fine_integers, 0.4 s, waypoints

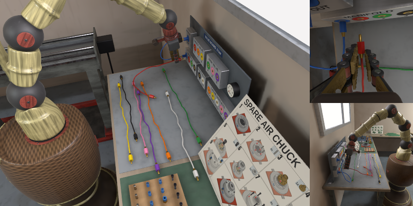R 729 147 873, 27 29 -92, -19 -92 -34, 13. Base. Camera 255 -801 1506, 24 71 -66, 91 -40 -9
72907,14711,87318,-27737,3381,-3320,1278,0,0,0

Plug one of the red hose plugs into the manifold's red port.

74518,14598,86080,-27754,3366,-3453,42,-5,2,1
